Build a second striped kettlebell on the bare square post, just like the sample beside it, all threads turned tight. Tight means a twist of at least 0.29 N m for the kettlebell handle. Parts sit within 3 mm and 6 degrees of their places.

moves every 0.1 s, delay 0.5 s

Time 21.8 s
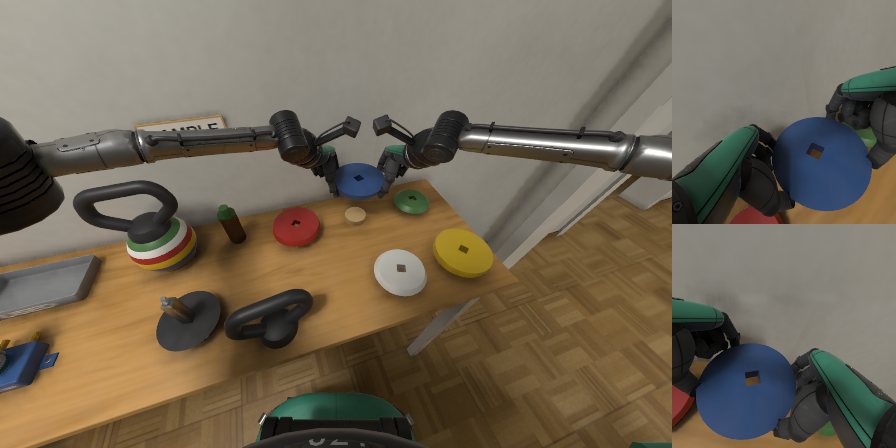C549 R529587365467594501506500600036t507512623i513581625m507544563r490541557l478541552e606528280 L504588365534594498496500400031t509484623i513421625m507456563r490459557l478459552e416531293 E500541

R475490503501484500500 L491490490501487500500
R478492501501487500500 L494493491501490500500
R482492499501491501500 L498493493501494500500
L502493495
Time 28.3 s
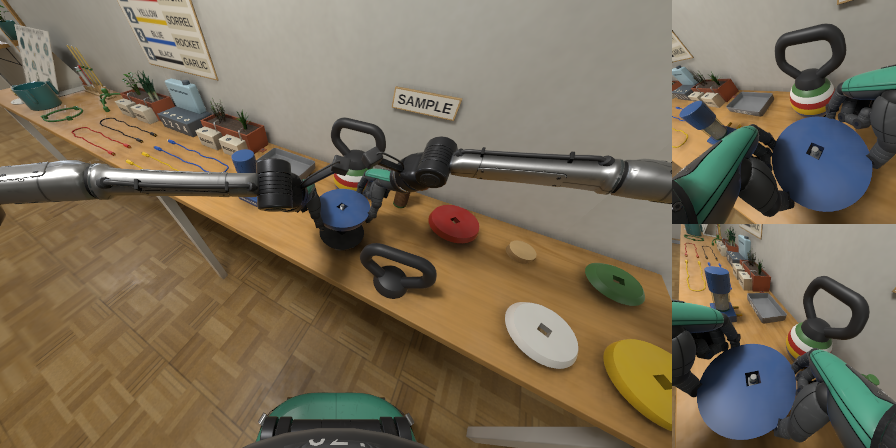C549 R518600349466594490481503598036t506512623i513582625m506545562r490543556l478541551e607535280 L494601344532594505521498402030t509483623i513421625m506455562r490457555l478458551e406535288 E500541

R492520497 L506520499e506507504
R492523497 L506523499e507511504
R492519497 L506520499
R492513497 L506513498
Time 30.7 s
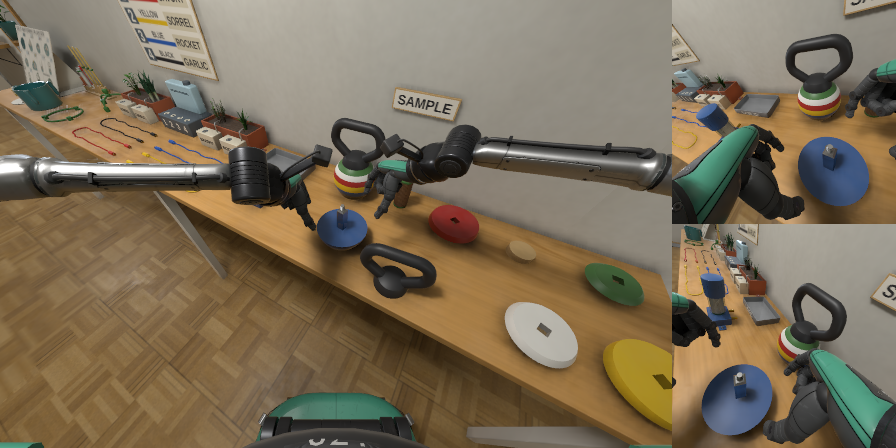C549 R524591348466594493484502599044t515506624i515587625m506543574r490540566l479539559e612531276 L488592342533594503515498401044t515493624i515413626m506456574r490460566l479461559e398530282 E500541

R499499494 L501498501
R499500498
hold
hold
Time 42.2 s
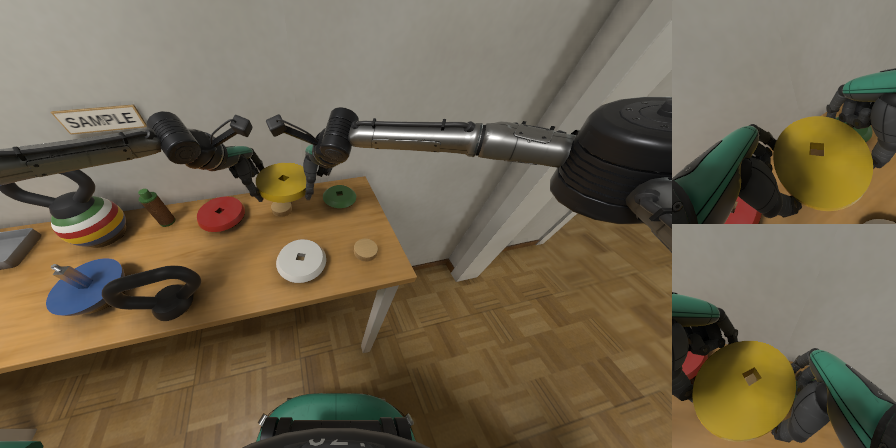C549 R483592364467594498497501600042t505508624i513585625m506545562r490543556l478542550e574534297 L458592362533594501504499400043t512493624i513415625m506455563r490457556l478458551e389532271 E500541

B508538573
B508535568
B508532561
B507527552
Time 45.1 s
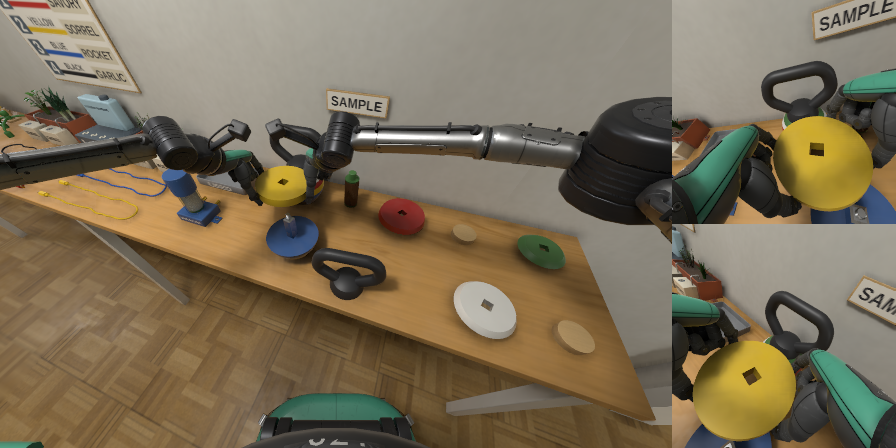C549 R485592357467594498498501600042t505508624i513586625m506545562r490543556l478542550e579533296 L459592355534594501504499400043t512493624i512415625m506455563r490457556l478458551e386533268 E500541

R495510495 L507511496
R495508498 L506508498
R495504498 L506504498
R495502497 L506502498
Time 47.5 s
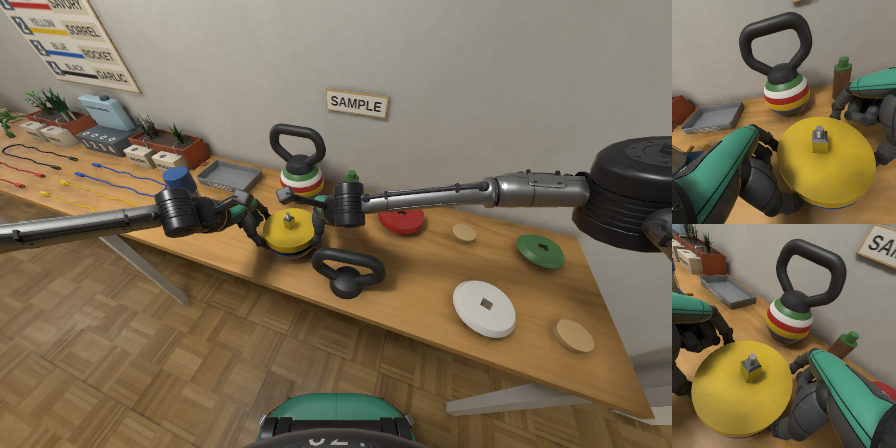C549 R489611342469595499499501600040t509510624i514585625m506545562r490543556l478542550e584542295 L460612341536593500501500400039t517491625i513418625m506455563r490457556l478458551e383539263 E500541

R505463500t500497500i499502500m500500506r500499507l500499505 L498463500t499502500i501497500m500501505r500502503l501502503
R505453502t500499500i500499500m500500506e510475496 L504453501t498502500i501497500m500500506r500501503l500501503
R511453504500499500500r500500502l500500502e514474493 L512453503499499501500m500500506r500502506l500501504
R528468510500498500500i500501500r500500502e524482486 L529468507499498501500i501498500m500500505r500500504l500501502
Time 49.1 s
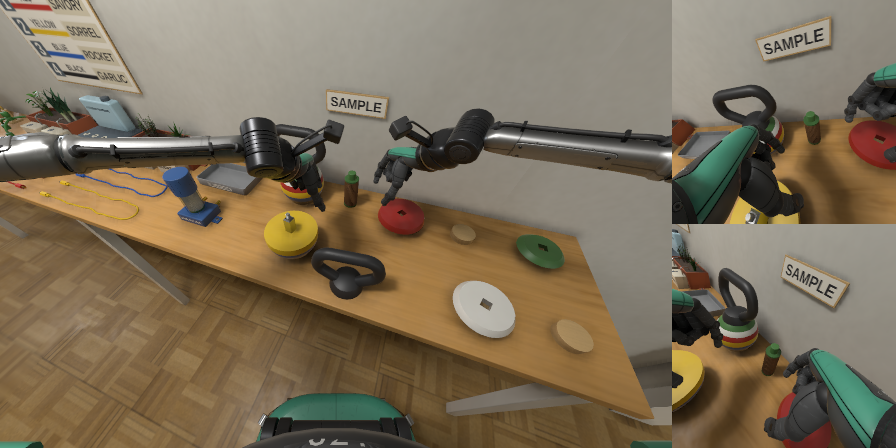C549 R531589356465594496488500599043t515507624i515586626m506544574r490540566l478540559e612531275 L496589351533594504512500401043t515493625i515414625m506456574r490460565l478460559e406530288 E500541

hold
hold
R499500499 L499500500
hold
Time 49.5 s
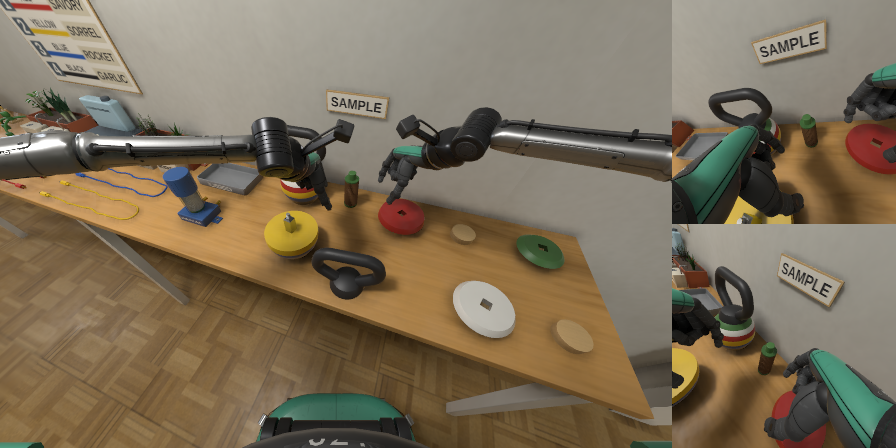C549 R532589356466594496487500599043t515507624i515586626m506544574r490540566l478540559e613531275 L497589352533594505513500401043t515493625i515414625m506456574r490460566l479461559e407530289 E500541

L499499500
hold
hold
B502496497
B507485487
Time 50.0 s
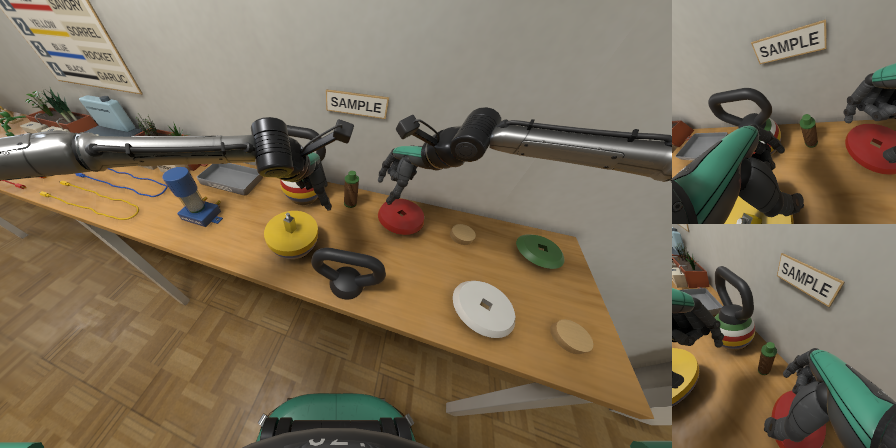C549 R532589356466594496487500599043t515507624i515586626m506544574r490540566l478540559e613531275 L497589352533594505513500401043t515493625i515414625m506456574r490460566l479461559e407530289 E500541

B513471475
B516461467
B517459465
B515465470
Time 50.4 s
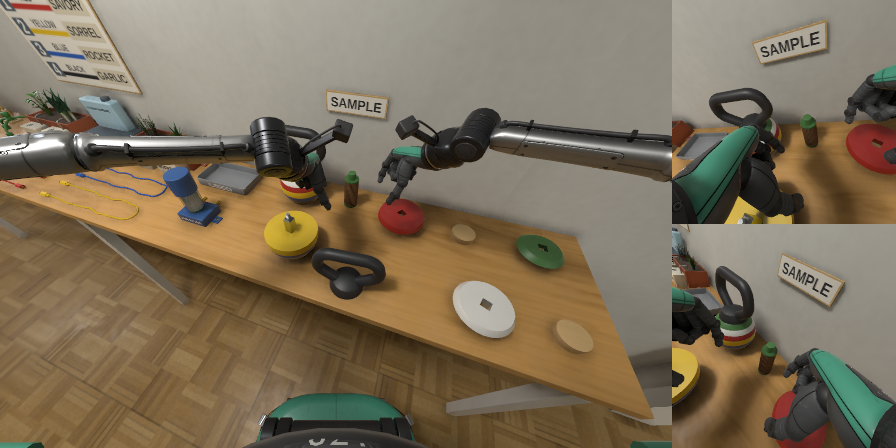C549 R532589356466594496487500599043t515507624i515586626m506544574r490540566l478540559e613531275 L497589352534594505513500401043t515493625i515414625m506456574r490460566l479461559e408530289 E500541

B510478481
hold
hold
hold
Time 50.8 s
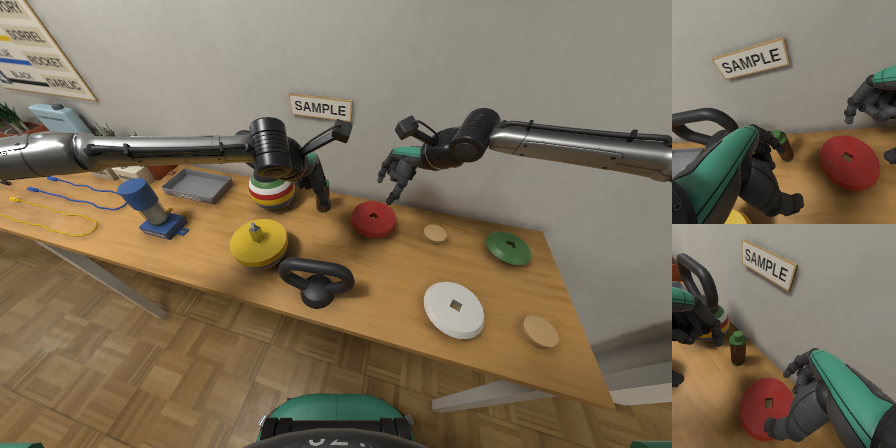C549 R532589356466594495488500599043t515507624i515586626m506544574r490540566l478540559e612531274 L496589351533594504513500401043t515493625i515414625m506456574r490460566l479461559e406530288 E500541

hold
hold
hold
hold
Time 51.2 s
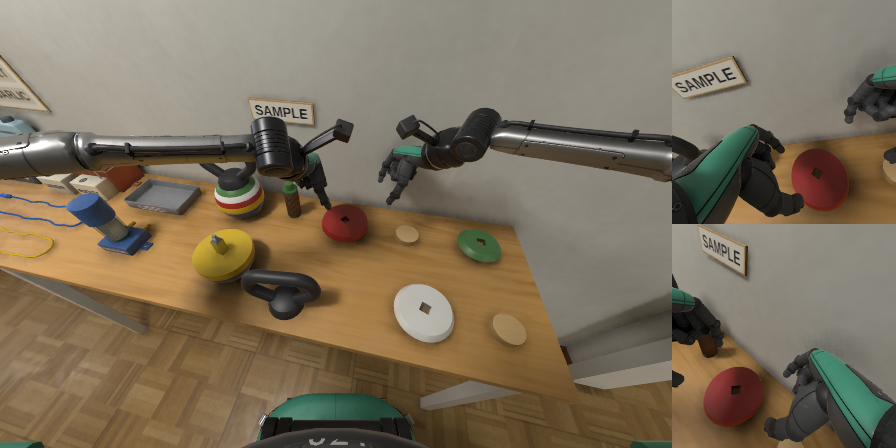C549 R532589356466594496487500599043t515507624i515586626m506544574r490540566l478540559e613531275 L497589352533594505513500401043t515493625i515414625m506456574r490460566l479461559e407530289 E500541

hold
hold
hold
R500507502 L500507502
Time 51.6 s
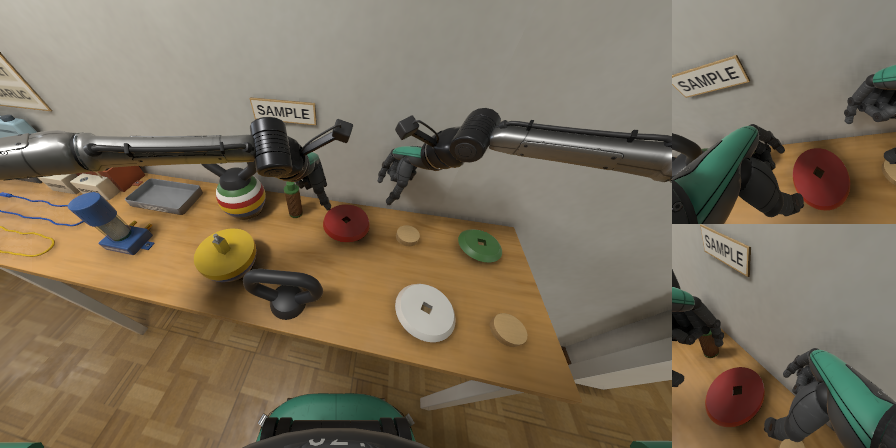C549 R532589356466594495488500599043t515507624i515586626m506544574r490540566l478540559e612531274 L497589351533594505513500401043t515493625i515414625m506456574r490460566l479461559e406530289 E500541

R499515504 L499515503
R497525506 L497525506
R496532508 L496531508
R496535509500499500500 L496534509e505514503
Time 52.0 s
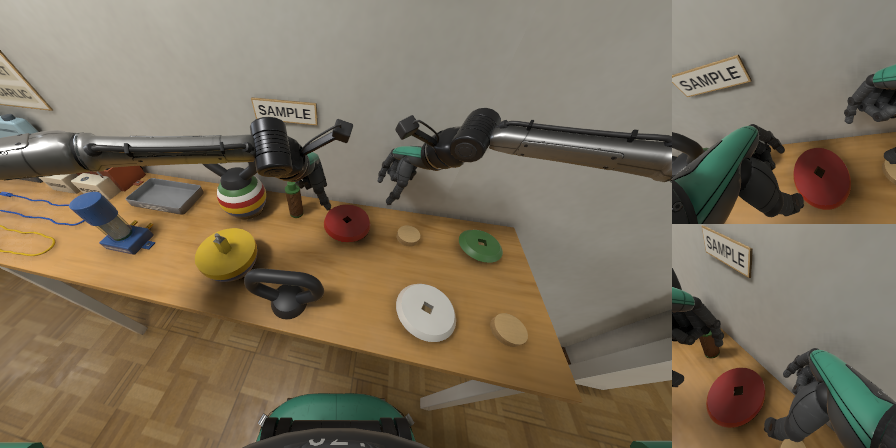C549 R532589356466594496487500599043t515507624i515586626m506544574r490540566l478540559e613531275 L497589352533594505513500401043t515493625i515414625m506456574r490460566l479461559e407530289 E500541

R497533509 L497533508e505513503
R497525506 L497526505500499500500e504512502
R498517504 L498517503e503509501
R499507502 L499507502e501504500
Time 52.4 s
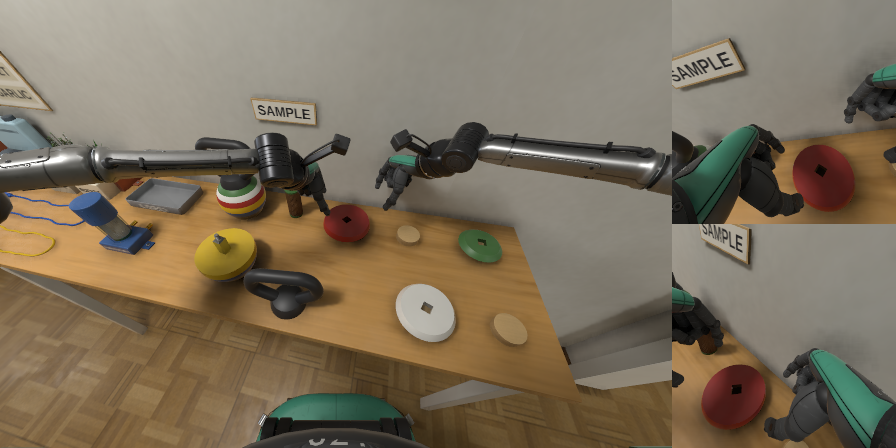C549 R531599359466594495487500599043t515507624i515586626m506544574r490540566l478540559e610535278 L496599354533594504513500401043t515493625i515414625m506456574r490460566l479461559e408536290 E500541

R500502500 Le500501500
hold
hold
hold
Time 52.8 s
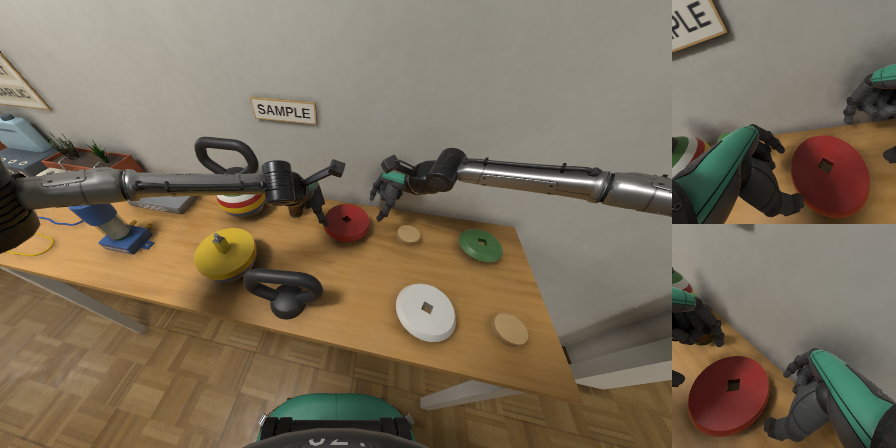C549 R529610362466594495486501599043t515507624i515586626m506544574r490540566l478540559e606540281 L494610357533594504514500401043t515493625i515414625m506456574r490460566l479461559e410540290 E500541

hold
hold
hold
hold
R498503497 L497504496500500499500
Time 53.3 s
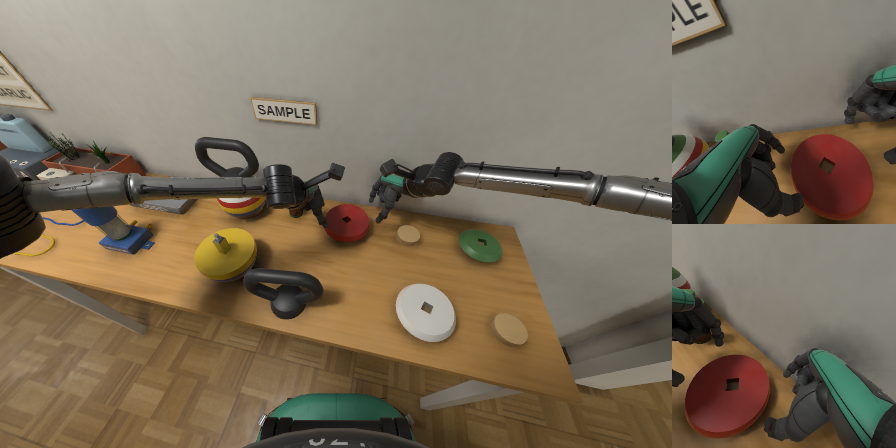C549 R529611362466594495487500599043t515507624i515586626m506544574r490540566l478540559e606540281 L494611357533594505514500401043t515493625i515414625m506456574r490460566l479461559e410540291 E500541

R495508495500500499500 L493510492
R496516495 L494518493
R498522497e496507502 L497522496501500500500
R500521499e496507502 L499521498
R500515500e497506502 L500515500
R499508500e498504501 L502508500
R497502499501500500500e498502501 L503502500
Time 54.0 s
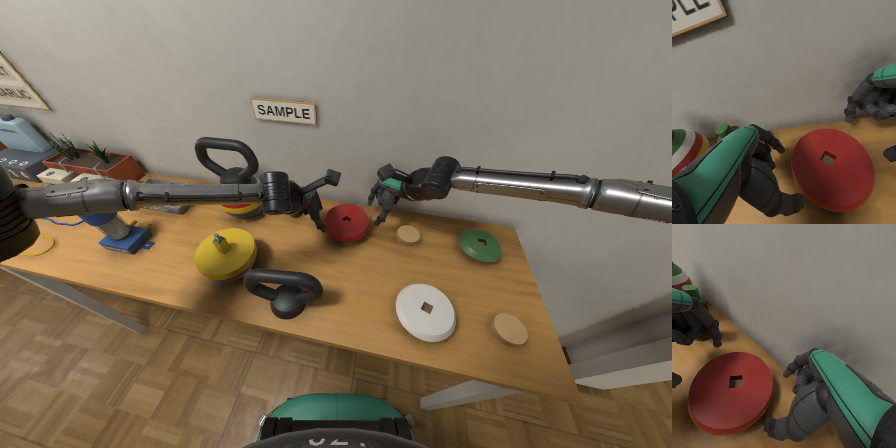C549 R528614360467594495487500599043t515507624i515586626m506544574r490540566l478540559e606542282 L493615355534594505514500401043t515493625i515414625m506456574r490460566l479461559e408543289 E500541

R494499499 L505499501500500500500
R491500498 L509500501
R488500498 L513500502
R486500498t500502500i500499500 L513499502t500499500i500503500
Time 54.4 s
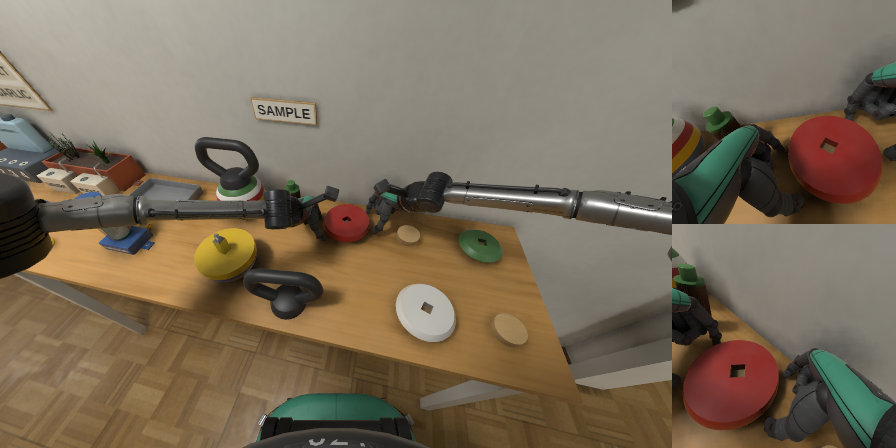C549 R528622360467594495487501599043t515507624i515586626m506544574r490540566l478540559e604544282 L493622354534594505514501401043t515493625i515414625m506456574r490460566l479461559e409546289 E500541

R490499499t501500500i500497500 L509499501t500501500i500501500
R493499499t504503501i500499500 L507499500t504495500i501505500m500500499
Rt507507501i502495500m500500498r500500498l501500499 Lt506491500i502509500m500500497r500500497l500500498
Rt508512501i502491500m500500497r500500497l501500497 Lt507489500i502511500
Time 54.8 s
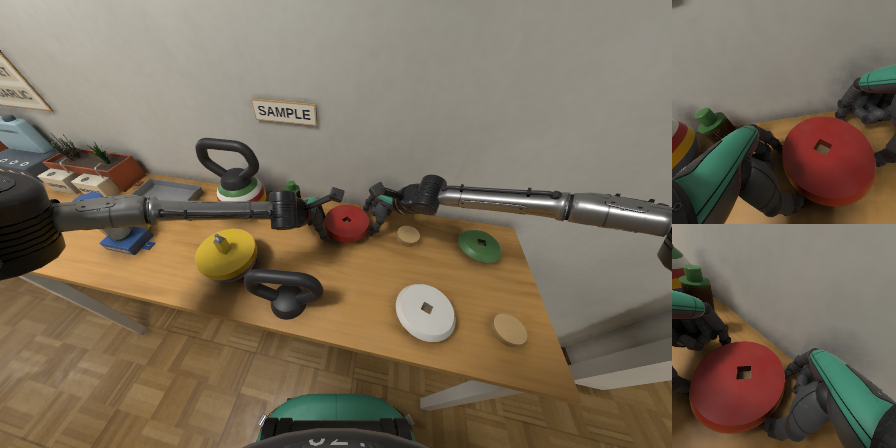C549 R524622360467594496487500599043t514507624i515586626m506544574r490540566l478540559e603545284 L496622355534594505514500401043t515493625i515414625m506456574r490460566l479461559e412547291 E500541

Rm500500497 Lt508489500m500500497r500500497l501500497
Rm500500497r500500497l501500498 Li503509500m500500497r500500497
Rm500500497r500500497l500500498 Lm500500497r500500497l501499498
R494498499 L506497500m500500497r500500497l500500498
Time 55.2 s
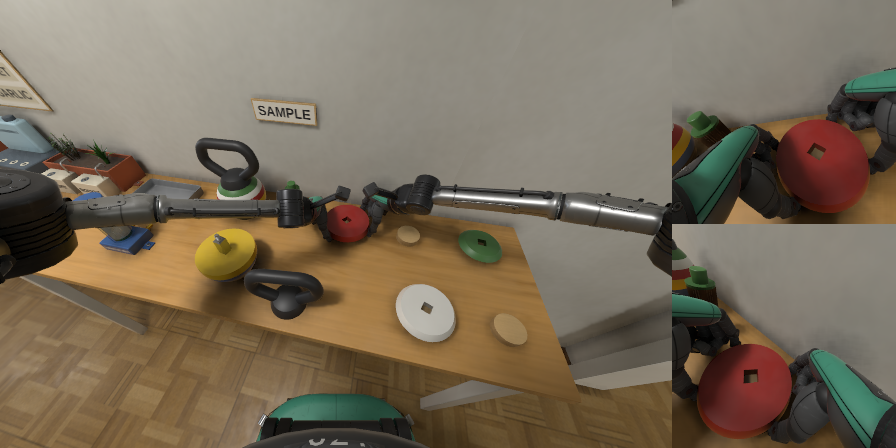C549 R523622360467594496487500599044t509506624i514586625m506544574r490540566l478540559e602546284 L497622356533594505514500401044t510494624i513415625m506456573r490460565l479461559e414548292 E500541

R493495499t509511500m500500497r500500497l500500498 L507494500
R493490499 L507489500i502509500m500500497r500499497l500500498e502493503
R493483499m500500497r500500497l500501498 L507482499e501489503
R493471499 L507471498t510490500m500500497l500499498e498486501
R493459498t510511500i502491500m500500497r499501498l500501498 L506459498r499499498e497481500
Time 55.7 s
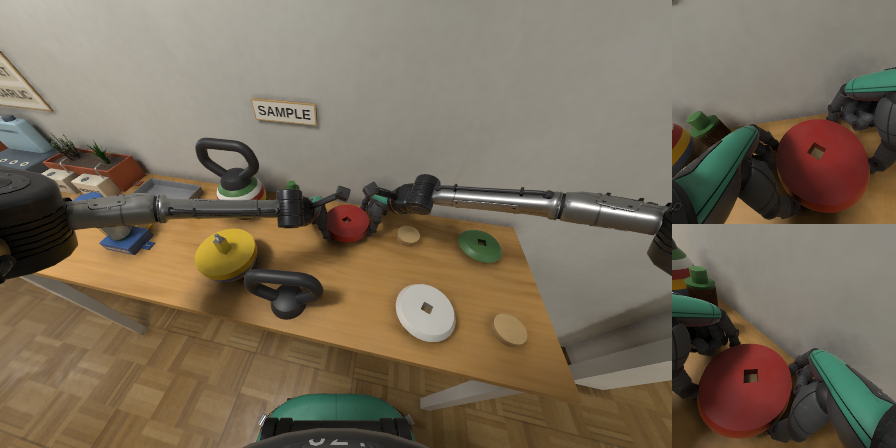C549 R523622360467594495487500599043t509506624i514585625m506544569r491540562l479540555e602546284 L497622356533594505514500401043t511493624i513416625m506456568r490460561l479460555e414548292 E500541

R493449498 L506449498e495476499
R493442498 L507443498t510490501m500499499r500499499l500499499e496474499
R493440498t511510501m500501499r500501499l500501499 L506441498e495474498
R491440499500499501500 L505440499t511490501r500498499e496473497
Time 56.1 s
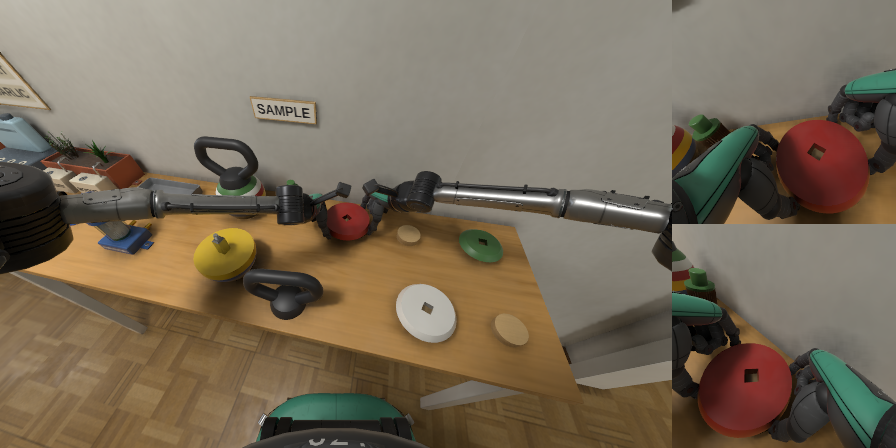C549 R523618359467594495487501599042t509507624i513585625m506544566r491540558l479540553e603543283 L498618355533594505514500401042t510493624i513415625m506456565r491459558l479460553e413544291 E500541

R484446501500497501500 L498446499500500499500
R476453503500496501500t513511500r500502499 L490454500500498499500t505491500
R472471503500495501500t507511500 L486472500500496499500
R473485504501495501500e483492512 L487485500501496499500
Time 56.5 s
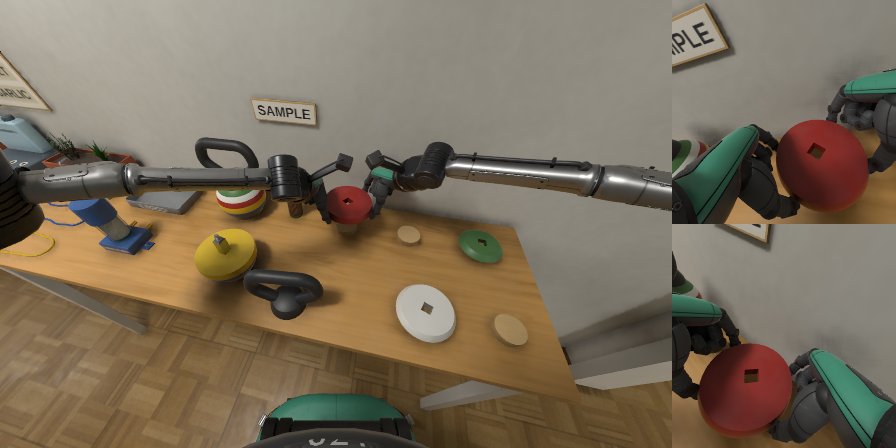C549 R523599359467594496487500599042t508507624i513585625m506544563r490541557l478541551e606534281 L498599355533594505514500401042t510493624i513415625m506455563r490458556l478459551e410534290 E500541

R481493501e487495509 L495493500
R490494499 L502494499
R494494497
hold
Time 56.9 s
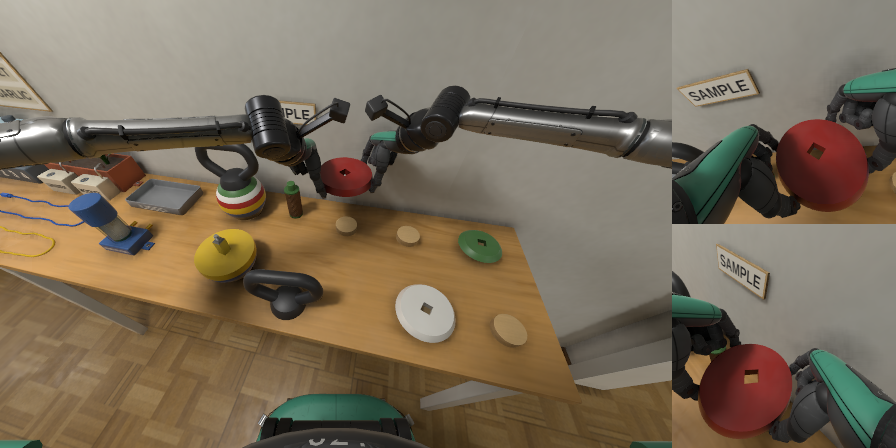C549 R518580361467594494483501599043t508507624i513585625m506545563r490542556l478542551e602529284 L493580356533594506518500402043t509492624i512415625m506455563r490457556l478458551e405528287 E500541

Lt508491500
hold
B500500501
B499502508
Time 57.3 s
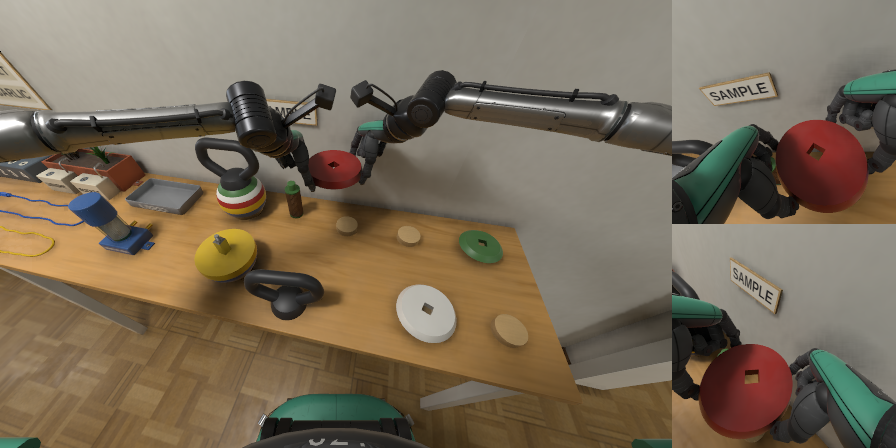C549 R514579362467594493481500598043t507507624i512585625m506545563r490543556l478542551e600528285 L489579357533594507521500402042t509492624i512414625m506455563r490457556l478458551e404527286 E500541

Rt510510501 B497505522
B494508538
B492511552
B490513561
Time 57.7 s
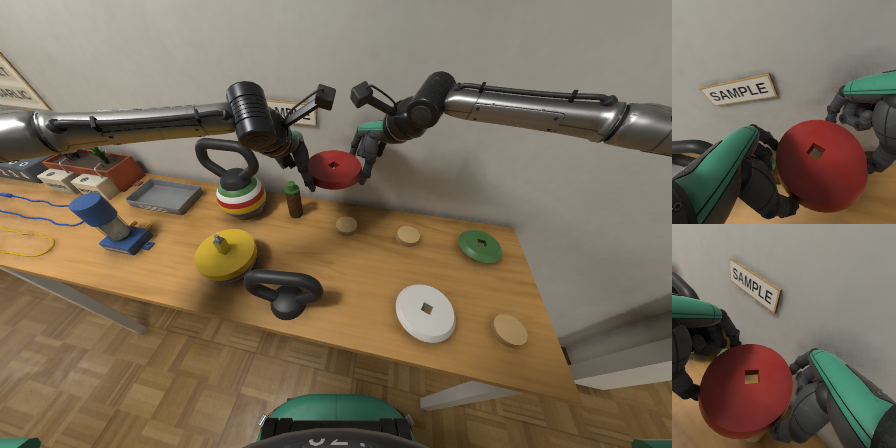C549 R513579362467594493481500598042t507508624i512585625m506545563r490543556l478542551e600528286 L489579357533594507521500402042t509492624i512414625m506455563r490457556l478458551e404527286 E500541

B489514567
B489514569
B489514566
B490513559
